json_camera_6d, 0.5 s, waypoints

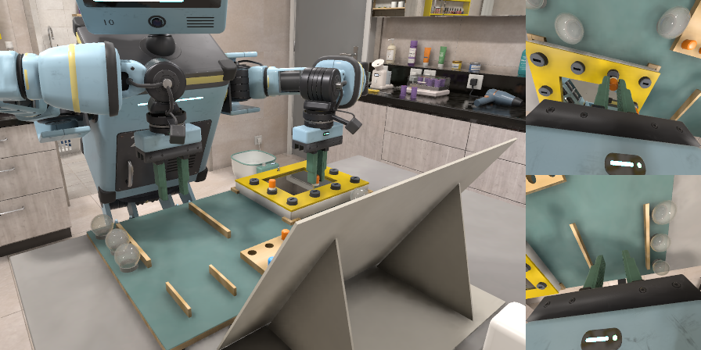R -172 30 751, 0 93 37, -80 22 -56, 32. L 122 4 893, 0 93 36, -80 22 -56, 15. Base. Camera 420, 0 -93 -37
{"right": {"position": [-0.172, 0.030, 0.751], "rotation": [0.605, 0.292, -0.741, -0.796, 0.223, -0.562], "gripper": 0.032}, "left": {"position": [0.122, 0.004, 0.893], "rotation": [0.606, 0.284, -0.743, -0.795, 0.222, -0.564], "gripper": 0.015}, "base": [0.000, 0.000, 0.000]}

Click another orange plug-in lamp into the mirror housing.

{"right": {"position": [-0.172, 0.029, 0.751], "rotation": [0.605, 0.291, -0.741, -0.796, 0.223, -0.563], "gripper": 0.032}, "left": {"position": [0.122, 0.012, 0.897], "rotation": [0.606, 0.283, -0.743, -0.795, 0.222, -0.564], "gripper": 0.006}, "base": [0.000, 0.000, 0.000]}
